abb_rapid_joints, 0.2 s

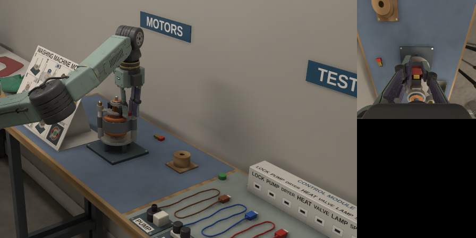R joints 81 109 -70 100 -67 105 -65, 634 -208 173, 0 0 -100, -100 -1 0, 21. Torso joints 605. Base. Camera -238 -1481 791, 60 70 -38, 77 -64 4
MoveAbsJ [81.3,108.9,-69.9,100.5,-67.1,105.2,-64.7], vmax, fine, tool0;
g_MoveTo 20.9;
Set_torso [605.4];
Set_base [0.0,0.0,0.0];

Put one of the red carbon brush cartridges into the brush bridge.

MoveAbsJ [81.0,109.0,-69.8,101.1,-66.7,104.9,-63.8], vmax, fine, tool0;
g_MoveTo 0.0;
